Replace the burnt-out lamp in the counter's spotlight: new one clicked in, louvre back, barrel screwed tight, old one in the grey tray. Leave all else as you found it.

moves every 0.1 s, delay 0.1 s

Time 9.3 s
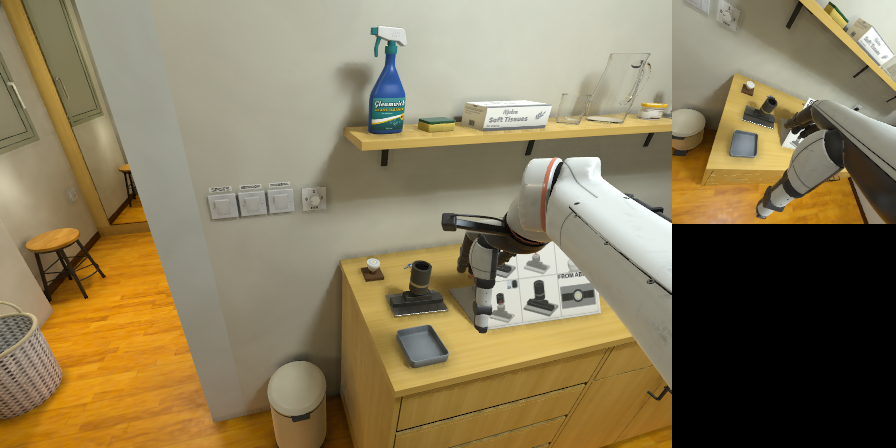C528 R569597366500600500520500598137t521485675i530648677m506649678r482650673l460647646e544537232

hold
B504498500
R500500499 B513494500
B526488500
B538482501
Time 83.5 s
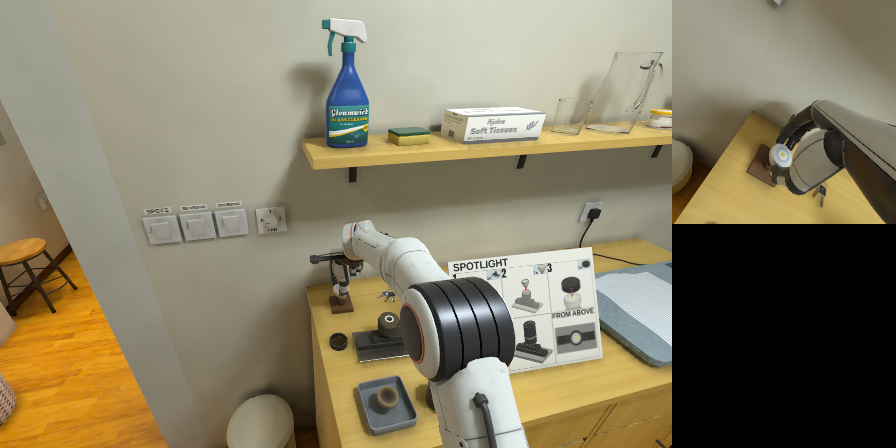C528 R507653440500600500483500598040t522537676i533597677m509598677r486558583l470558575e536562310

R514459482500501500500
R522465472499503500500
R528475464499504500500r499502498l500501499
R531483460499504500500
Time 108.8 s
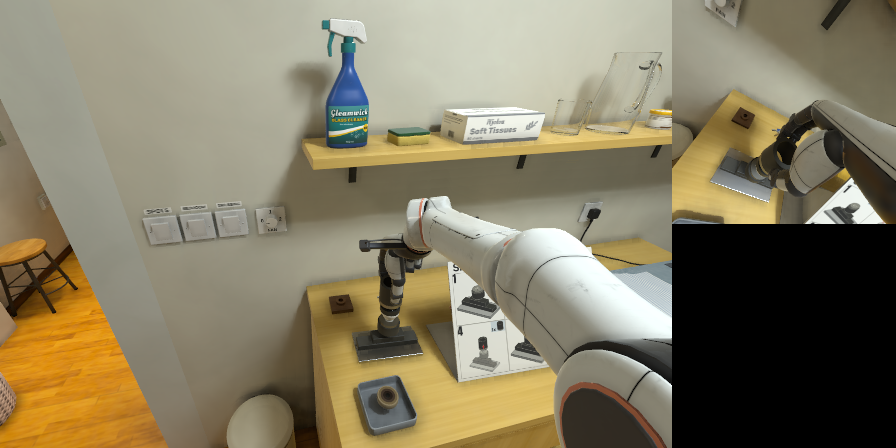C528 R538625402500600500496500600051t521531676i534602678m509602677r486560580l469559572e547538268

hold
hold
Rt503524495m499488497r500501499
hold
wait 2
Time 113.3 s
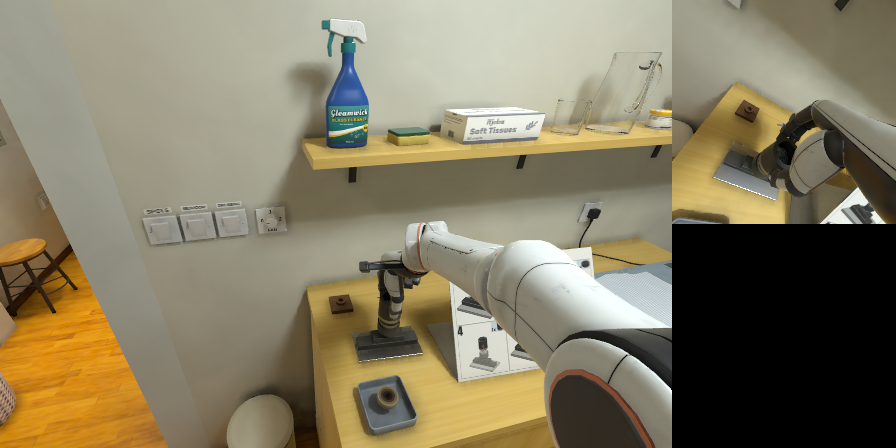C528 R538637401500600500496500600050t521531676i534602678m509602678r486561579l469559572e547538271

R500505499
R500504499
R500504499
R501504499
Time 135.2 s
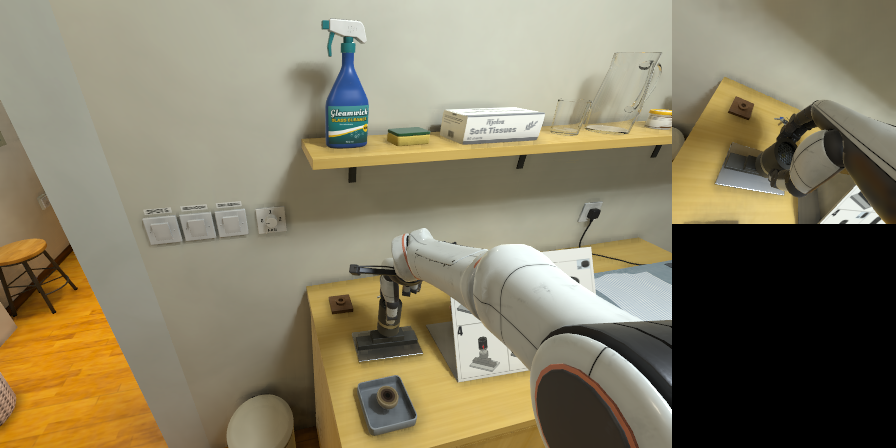C528 R538642401499600500518501598052t521530677i534602678m509603678r486560580l469559572e545539272

R500499499500526499500
R500498500500527499500
R500498500500532499500
R500499500500540499500
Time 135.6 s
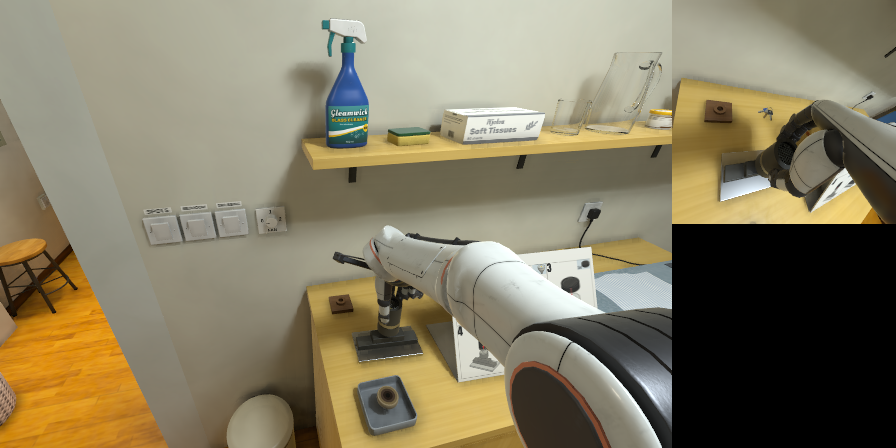C528 R538642401499600500560501580052t521530677i534602678m509603678r485561579l469559572e542540277

R500498500500546499500
R500498500499547499500
R501499500499546499500
R501499500499546500500
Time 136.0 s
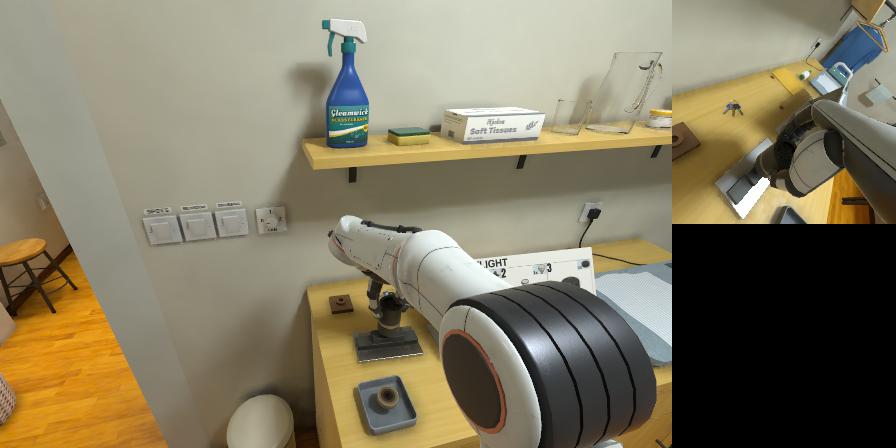C528 R538642401500600501597500523052t521530677i534602678m509603678r485561579l469559572e535548293

R501499500499540500500
R501499500499522500500
R501499499499507500500
hold
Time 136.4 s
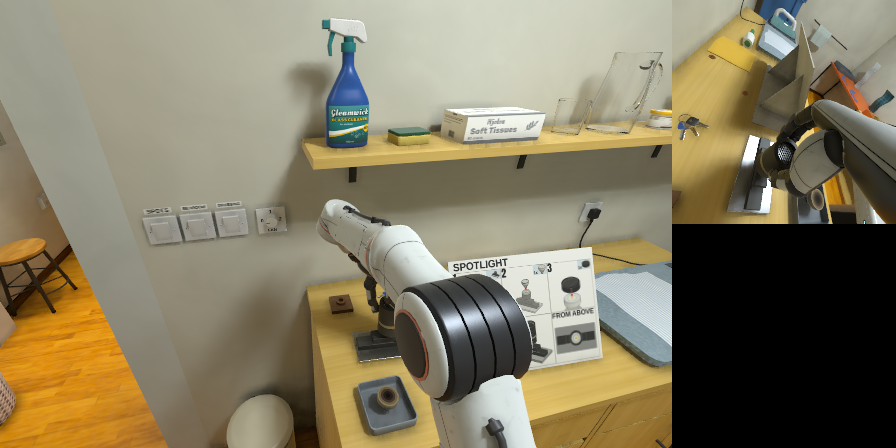C528 R538642401500600500599500486051t521530677i534602678m509603678r485561579l469559572e532556303

hold
R501498499500499500500t501510498i499495499m500495498
Rt500502500i500499500m500499500
R501498499500499500500t500499500i500501500m500501500
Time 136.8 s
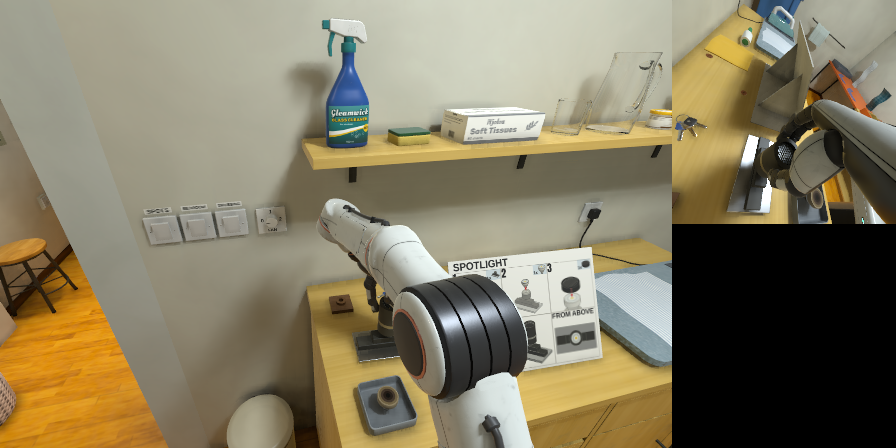C528 R538642402500600500599500487052t521530677i534603678m509603678r485561579l469559572e532556303

R500498499500496500500t500499500i500502500m500502500
R500499499500480500500t500498500i500502500m500502500
R500499499500464500500t500498500i500502500m500502500
R501498498501457500500t500494500i500506500m500506500r500499502l500499502
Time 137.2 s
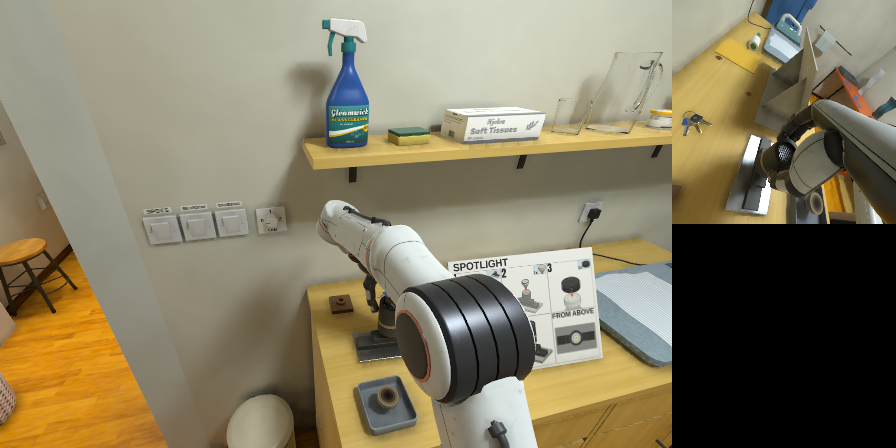C528 R538642402500600499600500507057t521528677i534605678m509606678r485561579l469559572e534551296

R500498497501454501500m500505500r500500505l501496504
R500498497501453501500r500498506l500499506
R500498497501453501500t500499500r500497510l501499504
R501498497502459501500m500499500l501499508
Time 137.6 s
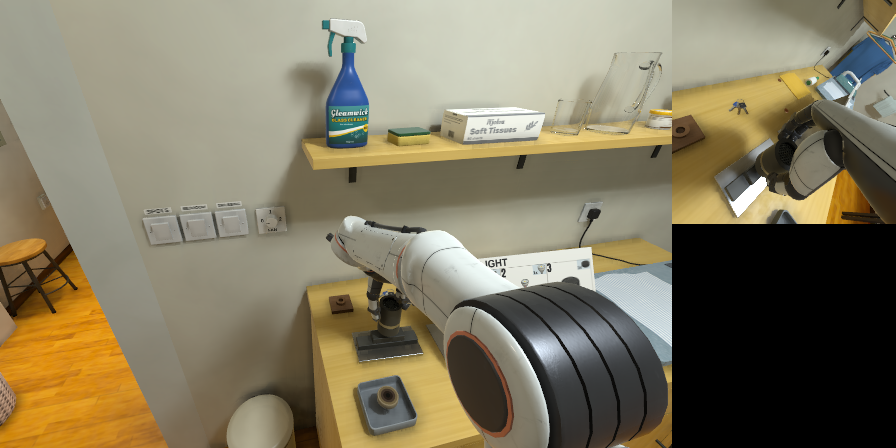C528 R537642402500600498572501570067t521523677i534610678m509611678r485560585l469557577e541541280

R501498497502468501500r500498506
R501499498501472501500r500500503l501499505
R501499498501474501500r500500502
R502499498501477501500
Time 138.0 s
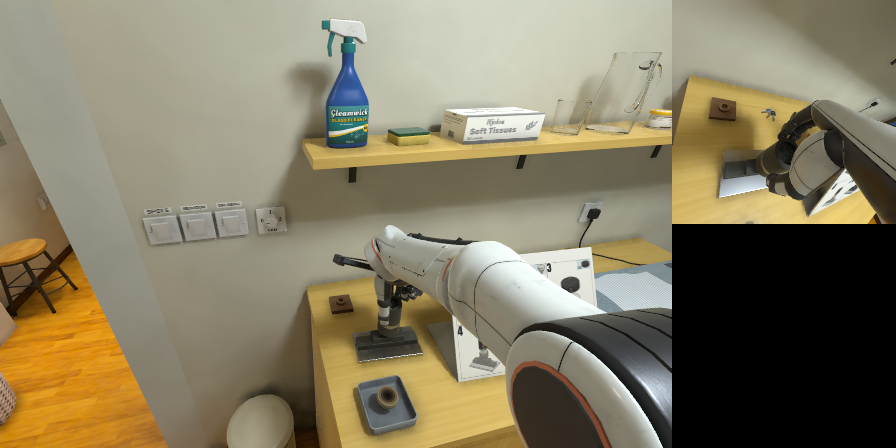C528 R537642401501600499525501597067t521523677i534610678m509610678r486557593l470555584e545539273

R502499498501480501500
R501499499501481501500
R501499499500482501500
R502499499500482501500
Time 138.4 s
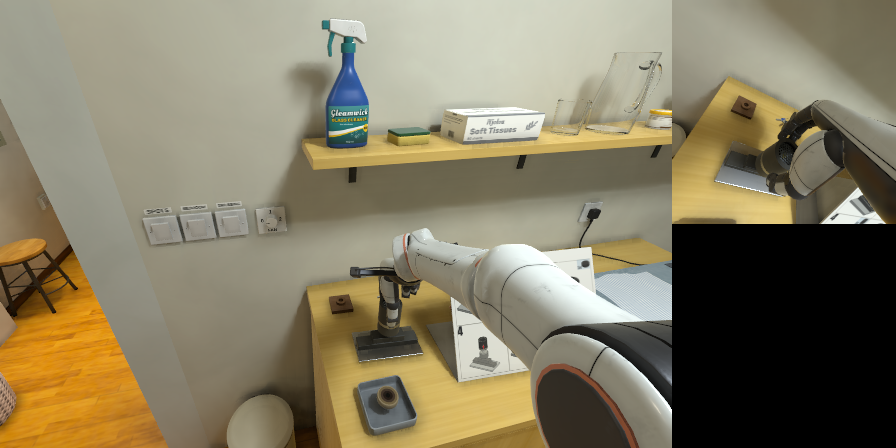C528 R537642401501600500499500600067t521523677i534610678m509610678r486557594l470555584e547539273

R501499499500481501500
R501499498500480501500
R501500498500480502500
R501500499500480502500
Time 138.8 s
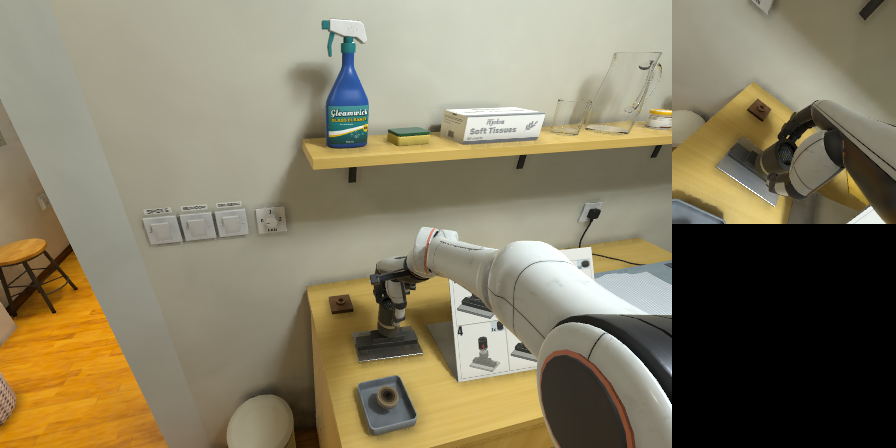C528 R537642401502600500470501596067t521523677i534610678m509610678r486557594l470555584e549539275

R501499500500479501500
R501499499500475501500
R501499498500470501500
R501500499499467501500
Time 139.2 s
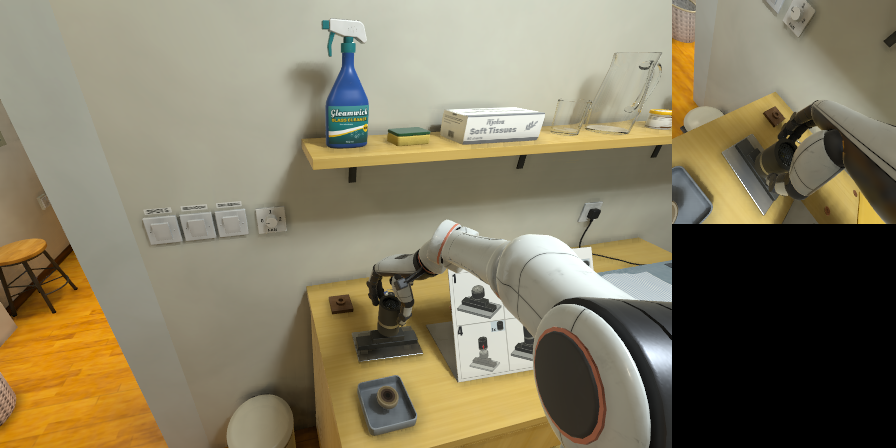C528 R538641401501600501434500575067t521523677i534610678m509610678r486557594l470555584e552542282

R501500499498462501500
R501500499498457501500
R501500499499455501500
R502500499498455501500t500501500i500499500m500499500
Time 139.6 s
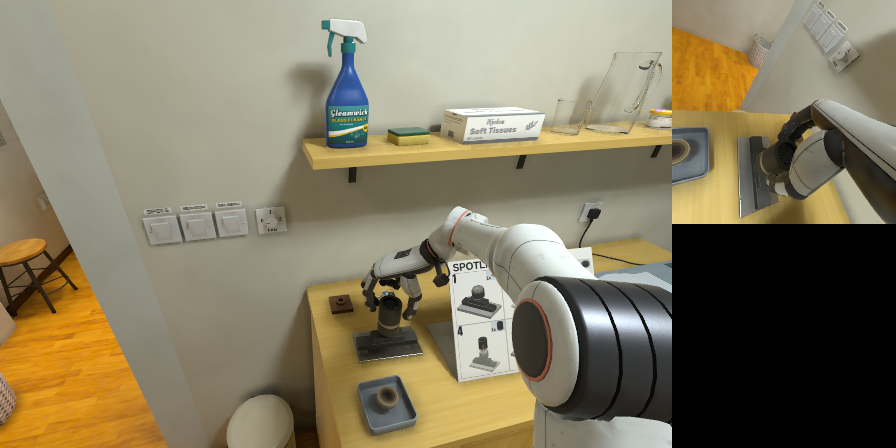C528 R538641401501600502403501523067t521523677i534610678m509610678r486557594l470555584e555551298

R502500499497468501500t500506500i500493500m500493500
Rt500512500i500488500m500487500
R499500498498510501500t500512500i500489500m500493500
R499500498499530500500t500501499i500500499m500499498r500500499
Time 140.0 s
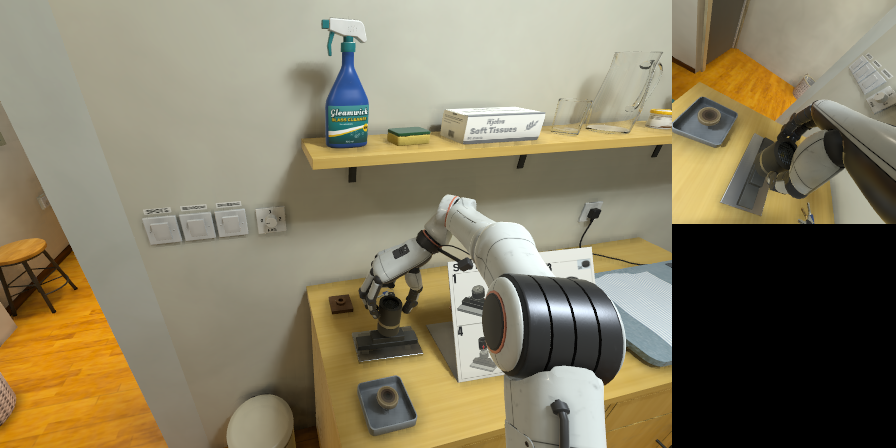C528 R538642401500600501400500496053t521529677i534603679m509603679r486557594l470555584e556557305

R500500498500542500500t501507498i499500499m500498498r500500496l501501497
R500500498501545500500t502513497i499497498m500495497l501501496
R500498498501544500500m500495499r500500496
R500498498502539500500t502514498i499494499m500492498r500500496l501501496
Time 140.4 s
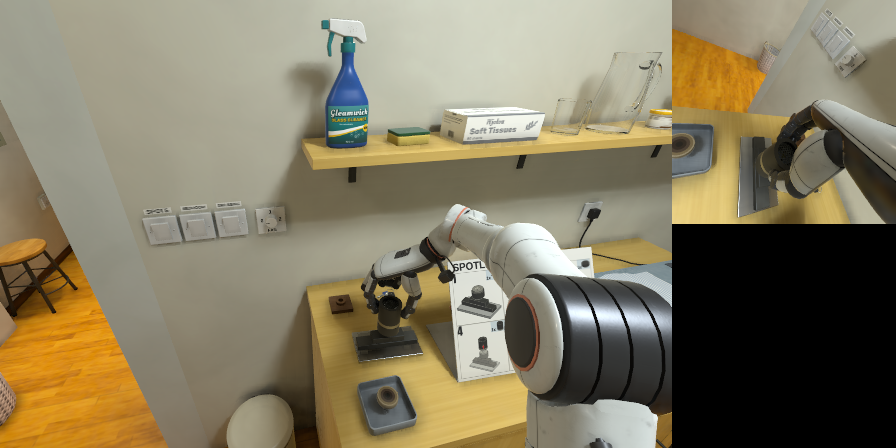C528 R538642401501600498416501554053t521530676i533603678m509604677r486557590l470556581e553545289

R499498498502535500500r500501496
R499498498502531500500r500501496l501501497
R499498498502526500500r500501496l500501497
R499498498501522499500
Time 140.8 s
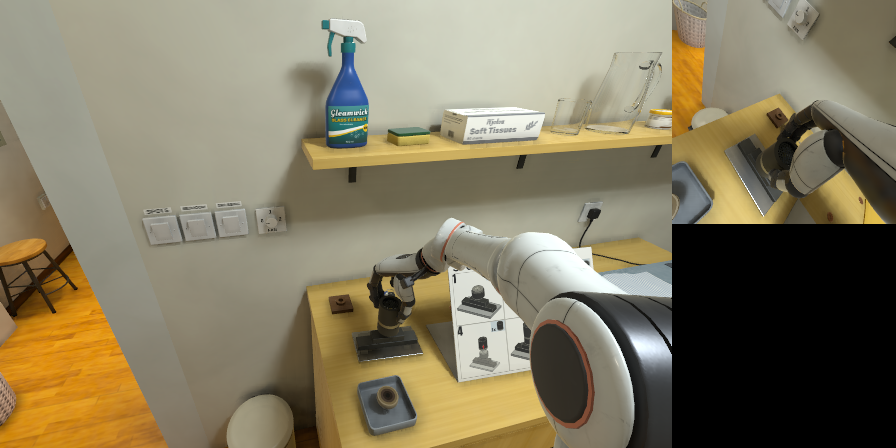C528 R538642401499600499456500590052t521530676i533603678m509604678r486558585l470558577e550540278

R499498499501520499500i500493499r500501496l500501497
R500498499501520499500
R500498498501520499500r500501497l500501497
R499498499501519499500
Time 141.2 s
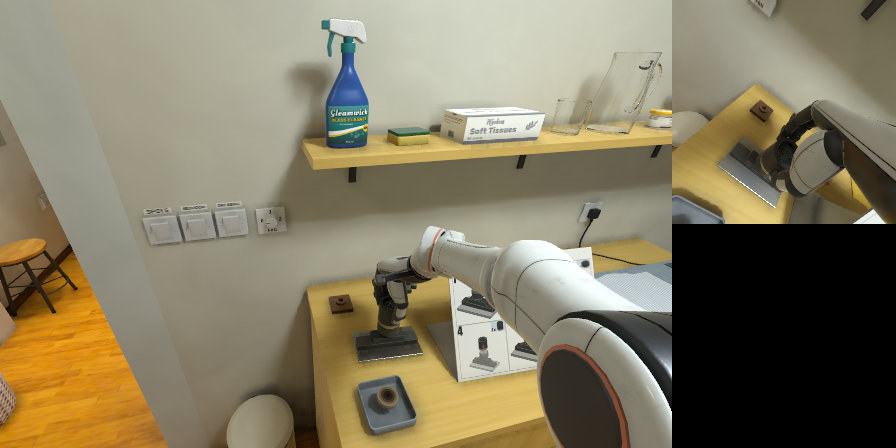C528 R538642401500600499482501598052t521530676i534602678m509604678r486559581l470559574e548539273

R499498499501519499500t502513498r499502498
R499498499500519500500
R500498499500519500500
R500498499500520499500
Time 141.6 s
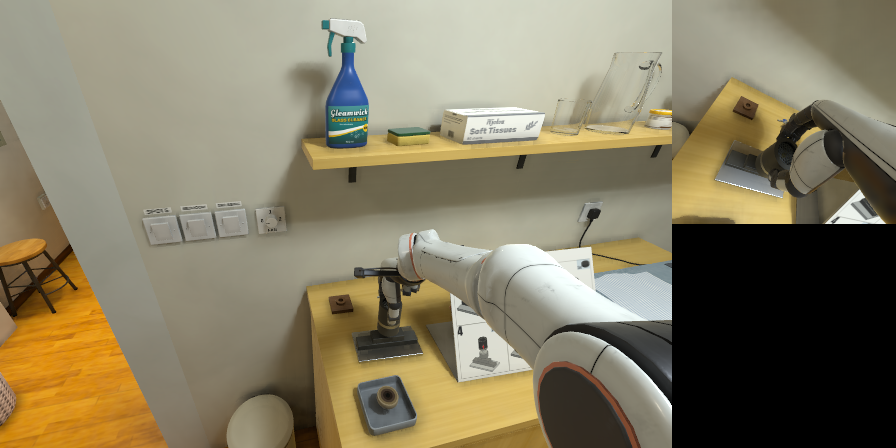C528 R537642401499600499510501599052t521530676i534602678m509604678r486560580l469559572e546539272

R499498499501523499500
R499498499501526499500
R500498500500527499500
R500498500500531499500
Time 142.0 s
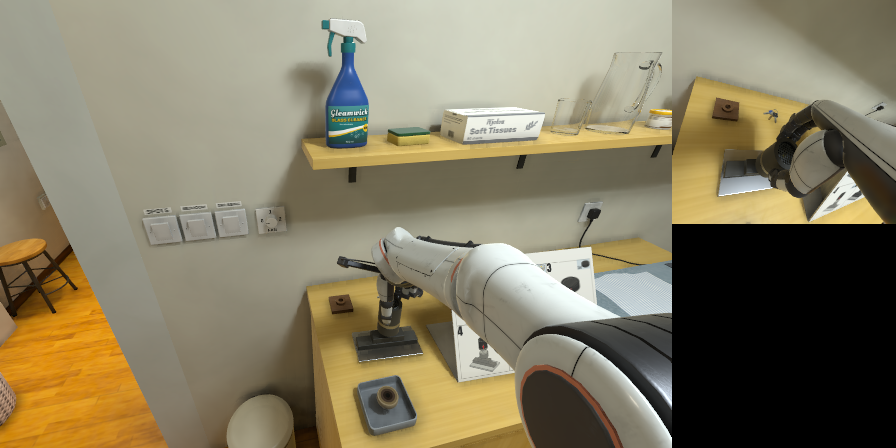C528 R538642401499600500549501587052t521530676i534602678m509604678r485561579l469559572e543540275

R500498500500539499500
R500498500500546499500
R500498501500547499500
R501498501499546499500
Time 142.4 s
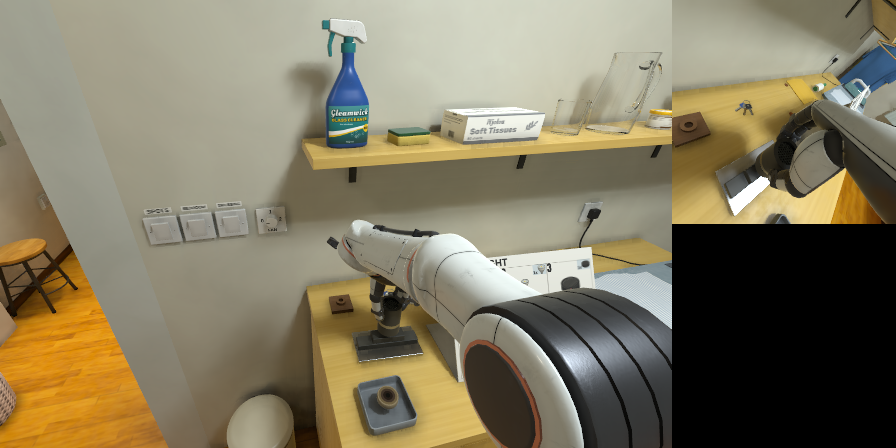C528 R538642401499600501588501548052t521530676i534602678m509604678r485561579l469559572e537545288

R501498500499545499500
R501499500499541499500
R500499500499525500500
hold
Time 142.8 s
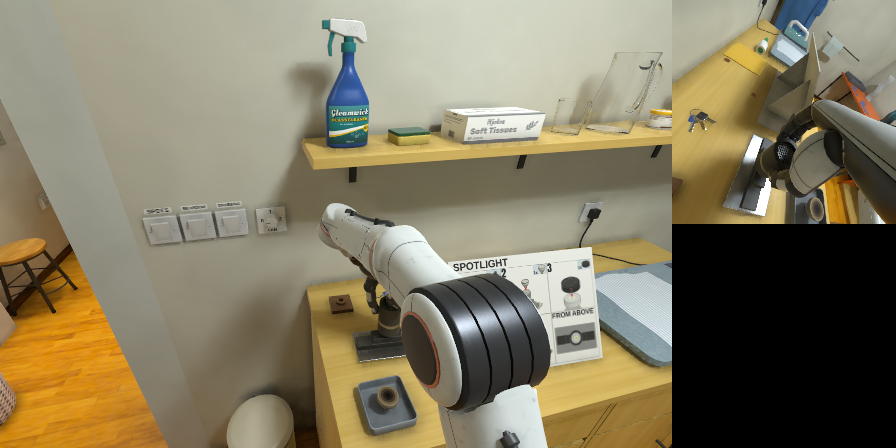C528 R538642402500600501599500489052t520530676i534602678m509604678r485561579l469559572e532556303

Rt504513498m499492499
hold
Rt502509498i499496499m500495499
Rt500503500i500499500m501499499
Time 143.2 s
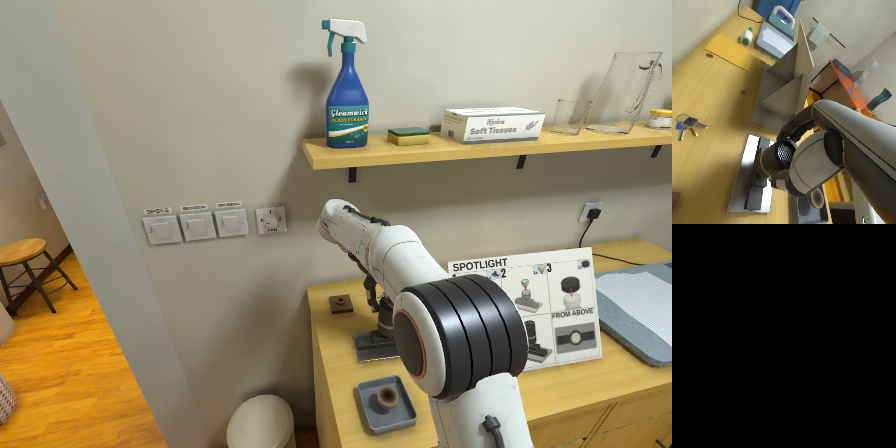C528 R538642402500600500599500486052t521530676i534603678m508604678r485561579l469559572e532556304

R501498499500499500500t499499500i500501500m501501499
Rt499498500i500501500m500501500
R501499499500495500500t500498500i500502500m500502500
R501499499500478500500t500498500i500502500m500502500
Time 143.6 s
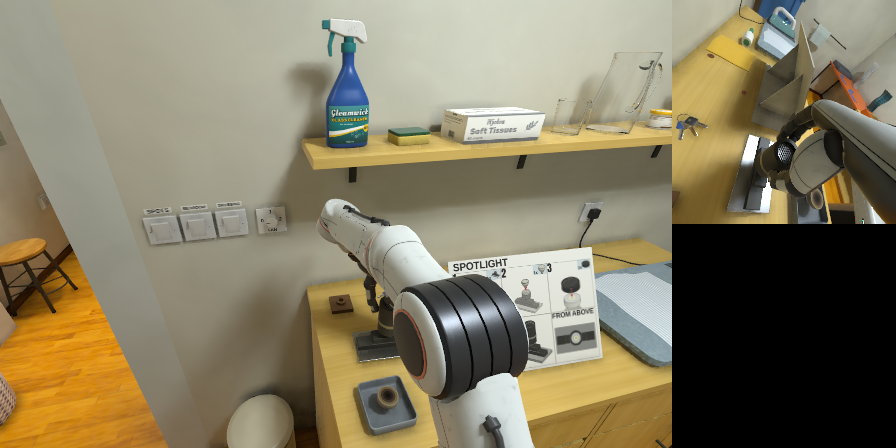C528 R538642402500600500599500488056t521528676i534604678m509606678r485561579l469559572e532556303

R500499498500462500500t500495500i500505500m500505500r500499502l500499502
R500497497501455500500i500505500m500504500r500499505l500498505
R500498497501453500500r500498505
R501498497501452501500r500498509l501498507
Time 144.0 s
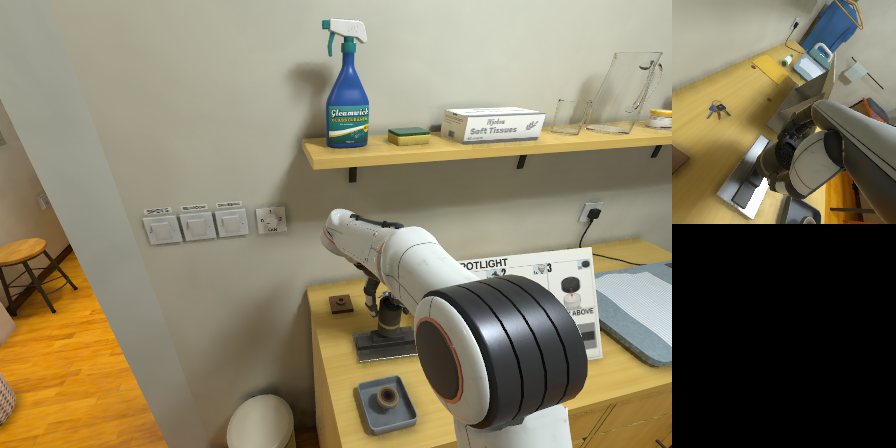C528 R538642402501600499590500543065t521524676i534609678m509610678r486559583l469558575e537545287

R501498497501453501500t501499500l501500505
R501498497502460501500r500500505l500501504
R501498498502468501500r500500503l501500502
R501498498501474501500r500500503l500500502
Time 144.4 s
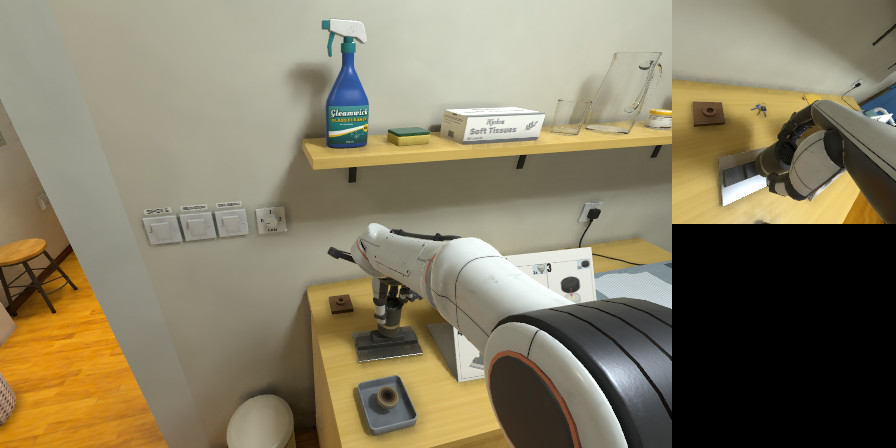C528 R537642401501600499542501591067t521523676i534610678m509611678r486558591l469557582e543539275

R501499498501475501500
R501499498501478501500l501499502
R502499498501480501500l501499501
R502499499500481501500l501499501
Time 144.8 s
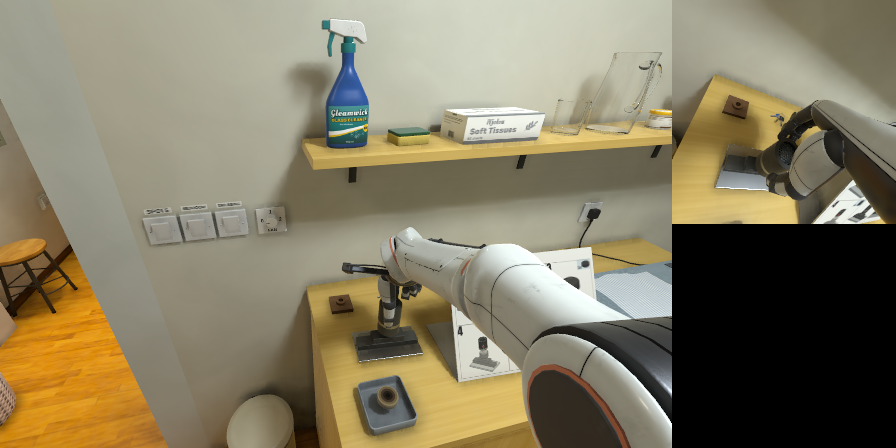C528 R537642401501600499512500599067t521523676i534610678m509611678r486558593l469556584e546539272

R502499499500482501500
R501499499500482502500
R501499498500481502500
R501499498500480501500
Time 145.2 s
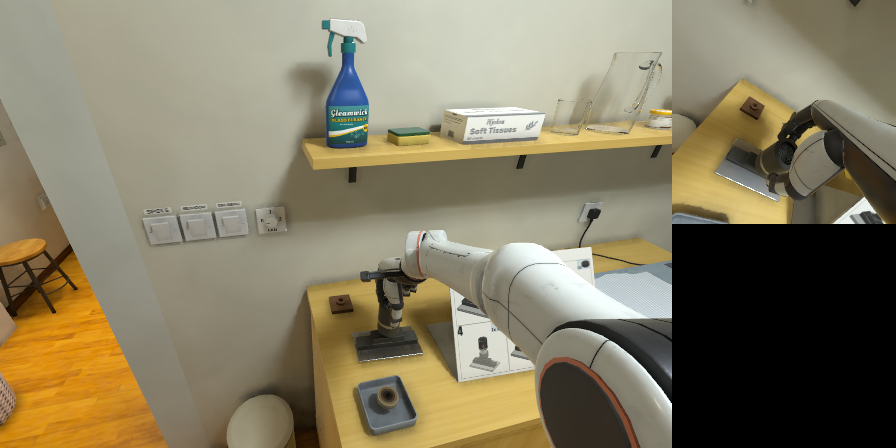C528 R537642401501600499484501599067t521523676i534610678m509611678r486558593l470556584e548539274

R501499499500479501500
R501500499500479501500
R501499499500479502500
R501500499500475502500
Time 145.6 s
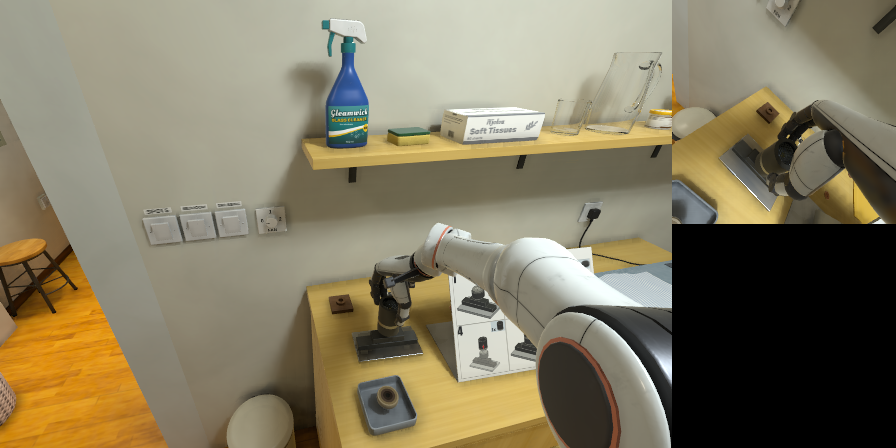C528 R538642401501600500454501589067t521523676i534610678m509611678r486558594l470556584e550541278

R501499499500469501500
R501500499499466501500
R501500499499462501500
R502500499499457501500t500501500i500499500m500499500
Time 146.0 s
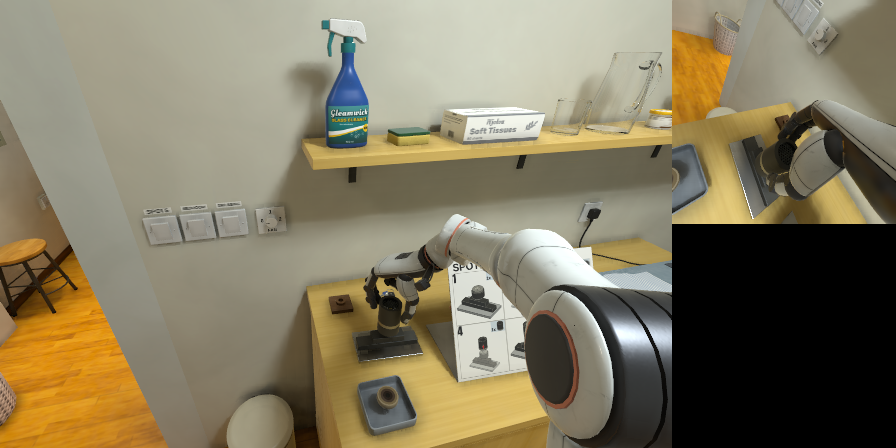C528 R538642401501600501419501558067t521523676i534610678m509611678r486558594l470556584e554546290

R501500499498468501500t500507500i500493500m500493500
R501500499498488501500t500512500i500488500m500488500
R500499498499513501500t500511500i500489500m500489500
R500499498499534501500t500502500i499500500m500500499
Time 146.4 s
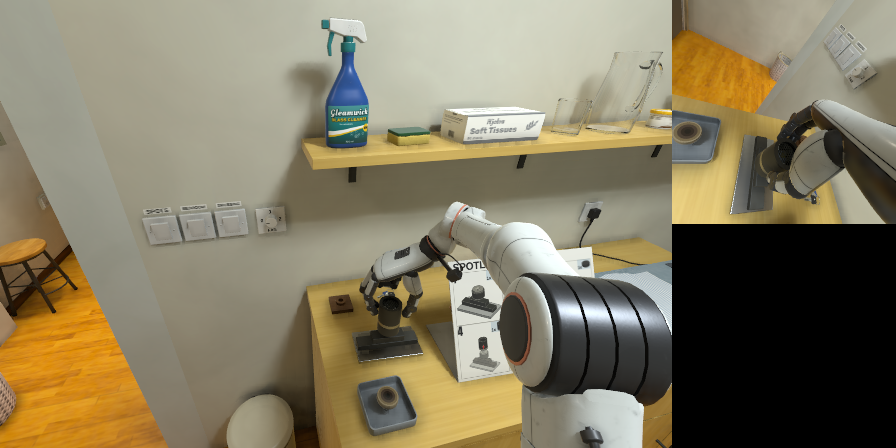C528 R538642401500600501404500528053t521529677i534602678m509603678r486558594l470556584e555550296

R500499498500542500500t501507498i499499499m500499498r500500497l500500497
R500499498501539500500t502513497i499496498m500496497r500500496l501500496
R500498498501536500500m500494499r500500496l501501496
R499498499501531500500t502514498i499492499m500492499r500500496l501501496
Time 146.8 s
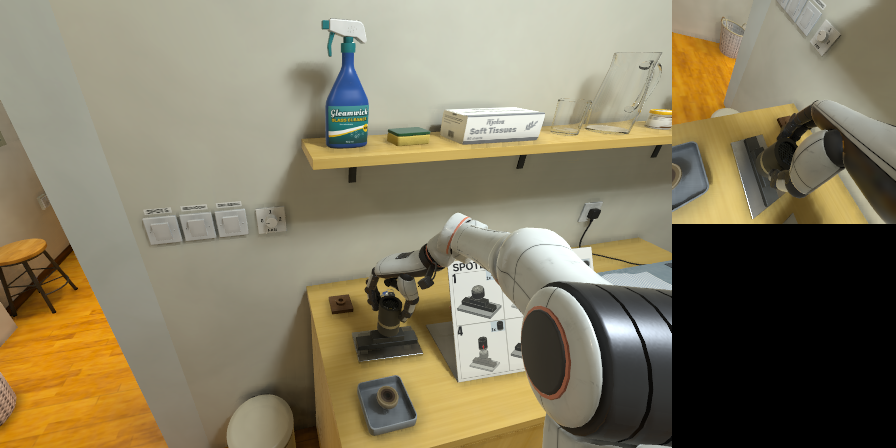C528 R538642401500600499440501580052t521531676i534603678m509604677r486557590l470556581e551542282

R499498499501525499500t502513498r500500496
R500498498501522499500r500501496l501501497
R500498498501521499500r500501496l500501497
R500498498501521499500r500501496l500501497
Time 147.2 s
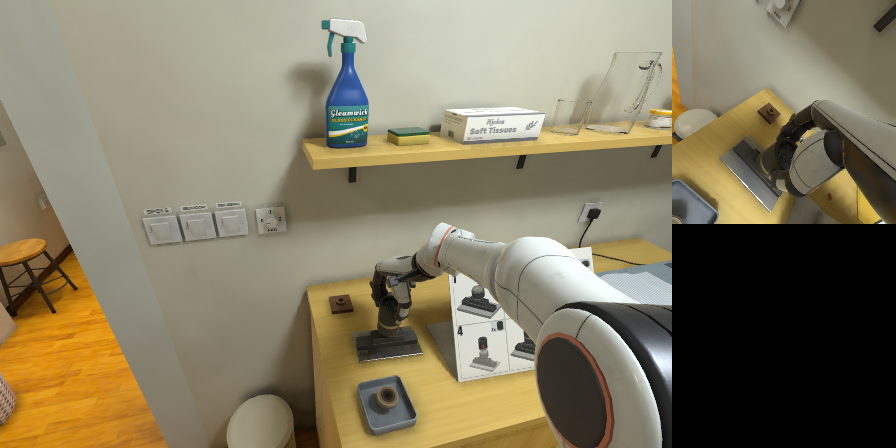C528 R538642401499600499468501595052t521531676i534603678m509604678r486558586l470557577e549539275

R499499499501520499500
R499498499501519499500r500501496l500501497
R500498499500518499500
R500498499500519499500
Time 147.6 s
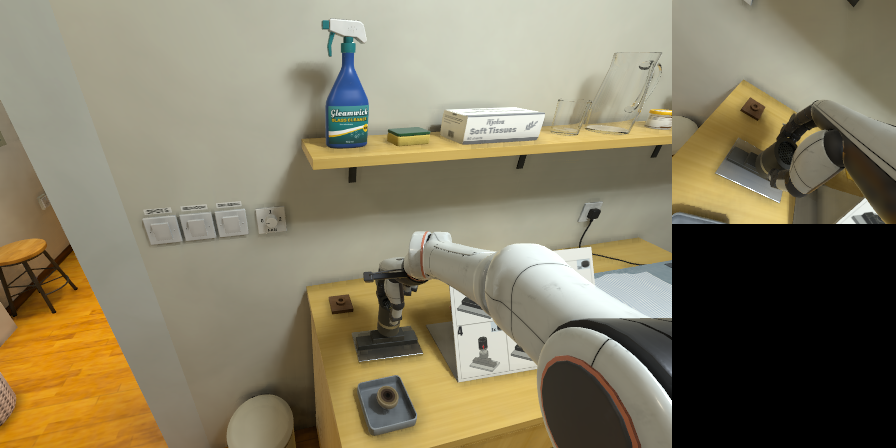C528 R538642401499600500497500600051t521531676i534602678m509603678r486559581l469559573e547539272

R500498499500519499500r499502499
R500498499500520499500
R500498499500523499500
R500498499500525499500
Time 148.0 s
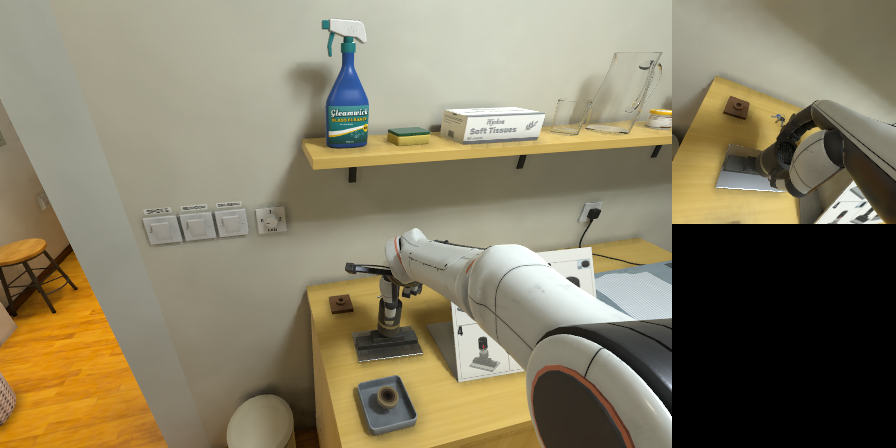C528 R538642401499600500527501596051t522531676i534603678m509603678r486560580l469559572e545539273

R500498500500526499500
R500498500500533499500
R500498500500541499500
R501498500500546499500
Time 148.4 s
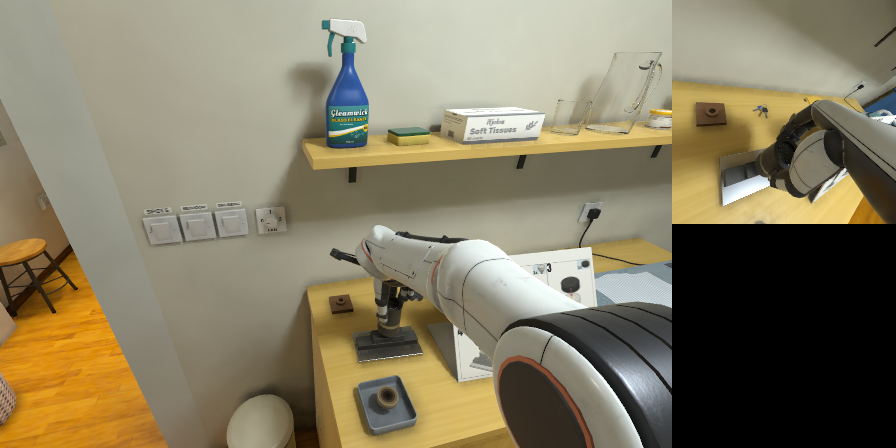C528 R538642401499600500567501575052t522530676i534602678m509603678r486560580l469559572e540542280

R501498500500548499500
R501498500499547499500
R501498500499546500500
R501499500499539500500
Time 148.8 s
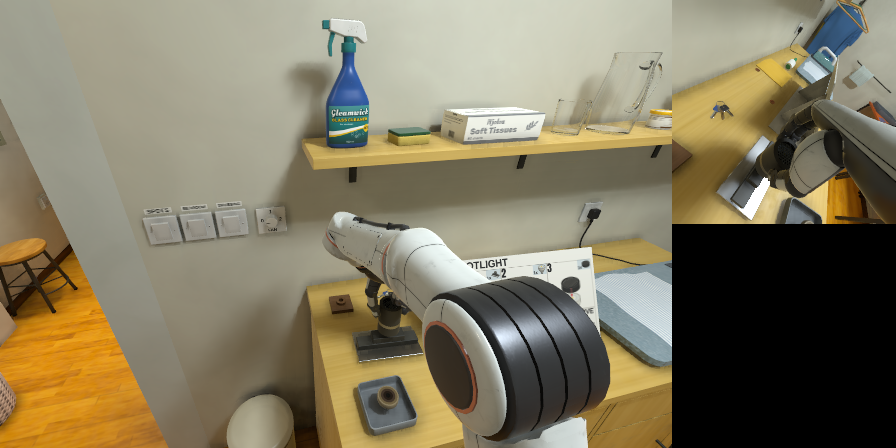C528 R538642401500600501599500513052t522530676i534602678m509603678r486560580l469559572e534552298

R501499500499521500500
hold
hold
hold
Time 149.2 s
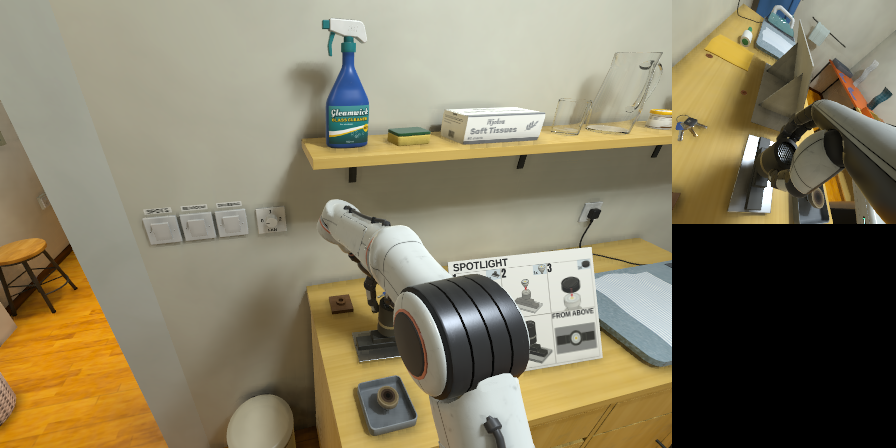C528 R538642402500600500599500486051t521530676i534602678m509603678r486560580l469559572e532556304

hold
Rt501512498i499494499m500494498r500501499
R501498499500499500500t500505499i500498499m500497499
Rt500499500i500501500m500501500r500499500
R501498499500496500500t500499500i500501500r500499500
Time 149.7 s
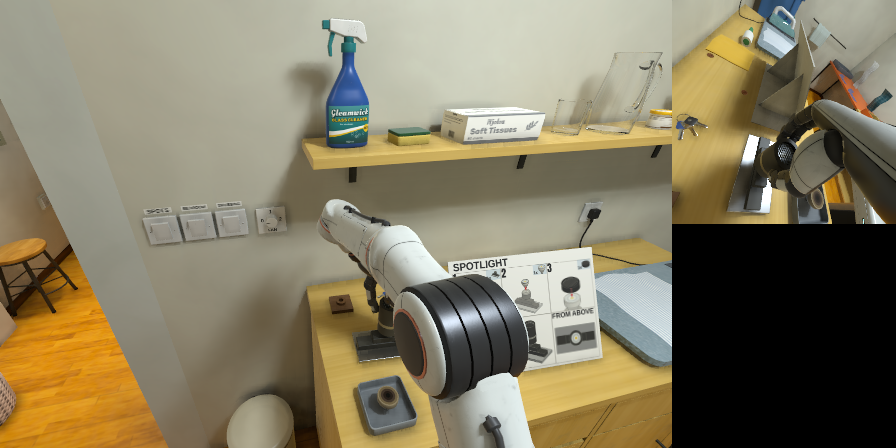C528 R538642402500600500599500487053t521529676i534603678m509604678r486561580l469559572e532556303

R501498499500481500500t500498500i500502500m500502500
R500499498500464500500t500498500i500502500m500502500
R500498497501456500500t500496500i500505500m500505500r500500501l500500501
R500498497501454500500t500494500i500506500m500505500r500499502l500499502
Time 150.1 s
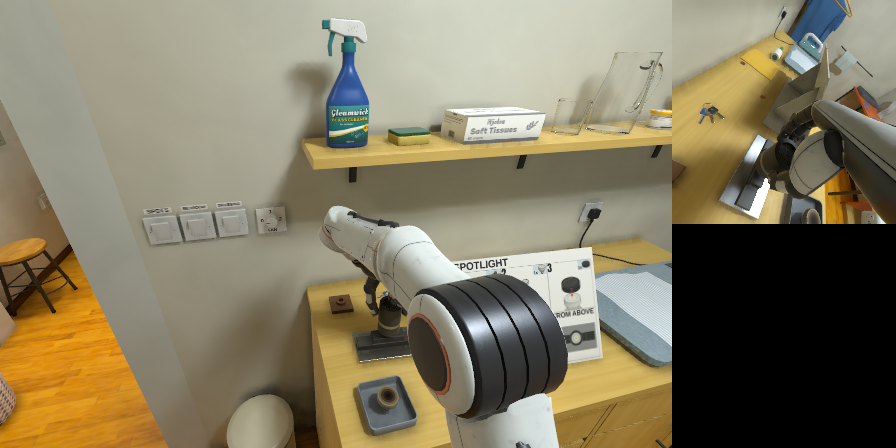C528 R538642402500600499595500531059t521526676i534606678m509607678r486560580l469559573e535548292

R500498497501454500500t500496500r500498509l501497507
R500499497501454501500r500498507l501498505
R501499497501456501500l502497505
R501498497502464501500r500500503l501498504
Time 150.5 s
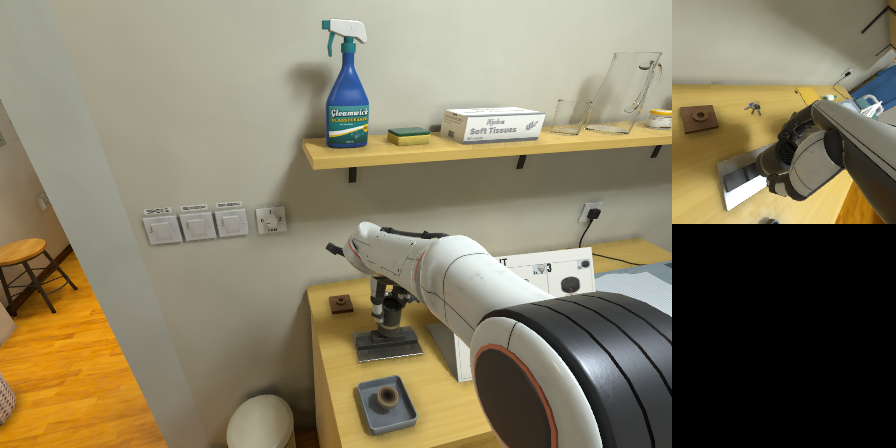C528 R537642402501600498553501585067t521522676i534610678m509610678r486558588l469556579e542540277

R501498497502474501500r500500503
R501499498501479501500r500500503
R501499498500479501500r500500503l500500502
R501499498500479501500r500500503l500501502
